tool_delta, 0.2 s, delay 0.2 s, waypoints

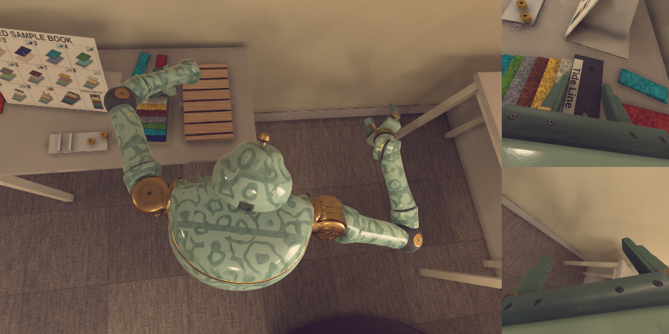R 582 897 451, 30 53 80, 34 -84 42, 110. L -304 1021 598, -79 61 -3, -3 0 100, 52. Base. Camera 1102, 10 96 26, 100 -10 0

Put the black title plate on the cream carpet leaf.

R500501500500500501500 L490500507500500500490
